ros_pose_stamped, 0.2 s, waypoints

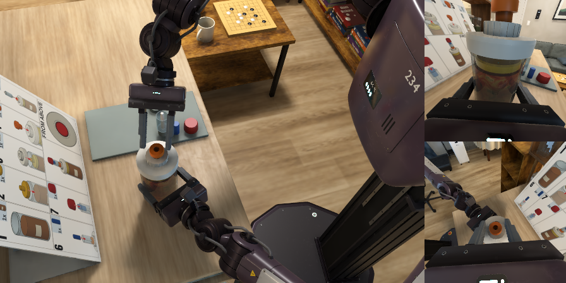R 537 -63 212, 11 69 -72, 99 -16 0, 42. L 538 -63 59, 54 -81 -21, -83 -55 0, 85. Base. Camera 513 390 884, -12 -55 -83, -99 12 6
right_pose: {position: {x: 0.5371, y: -0.0629, z: 0.2116}, orientation: {x: -0.705, y: -0.601, z: -0.287, w: 0.243}}
right_gripper: {position: 0.0418}
left_pose: {position: {x: 0.5382, y: -0.0631, z: 0.0593}, orientation: {x: 0.684, y: -0.367, z: 0.555, w: 0.297}}
left_gripper: {position: 0.0855}
base: {forward: 0.0000, left: 0.0000, turn_left: 0.000}

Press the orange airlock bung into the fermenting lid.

right_pose: {position: {x: 0.5368, y: -0.0628, z: 0.2116}, orientation: {x: -0.705, y: -0.601, z: -0.287, w: 0.243}}
right_gripper: {position: 0.0128}
left_pose: {position: {x: 0.5380, y: -0.0636, z: 0.0595}, orientation: {x: 0.685, y: -0.368, z: 0.555, w: 0.298}}
left_gripper: {position: 0.0760}
base: {forward: -0.0001, left: 0.0000, turn_left: 0.000}
